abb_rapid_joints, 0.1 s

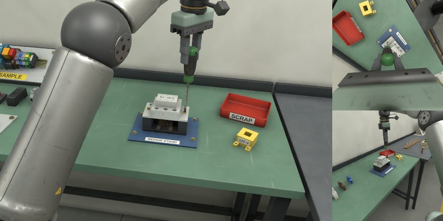R joints 31 31 14 54 -7 95 -73, 573 -236 239, 0 -1 -100, -80 61 0, 31. Torso joints 416. Camera -161 -262 535, 84 9 -54, 14 -99 4
MoveAbsJ [30.9,31.5,13.7,53.8,-7.5,95.5,-72.5], vmax, fine, tool0;
g_MoveTo 30.9;
Set_torso [415.6];

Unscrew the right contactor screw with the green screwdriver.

MoveAbsJ [33.3,31.9,18.5,54.0,-10.0,95.3,-98.1], vmax, fine, tool0;
g_MoveTo 22.1;
